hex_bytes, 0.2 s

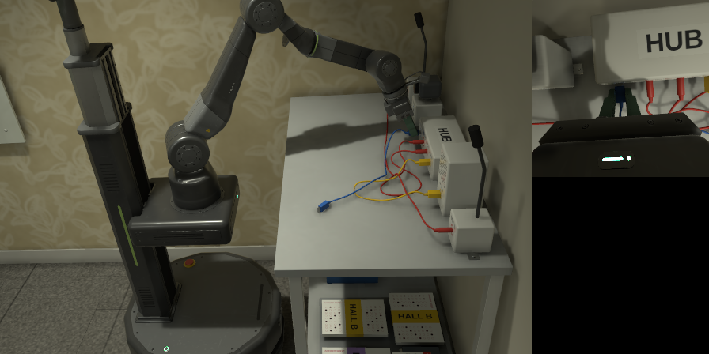R 356 794 1381, 39 92 -3, -8 0 -100, 17. Base. Camera 843, -5 55 83, 100 9 0

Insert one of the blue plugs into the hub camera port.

8267FE80C800800800EC8800800800
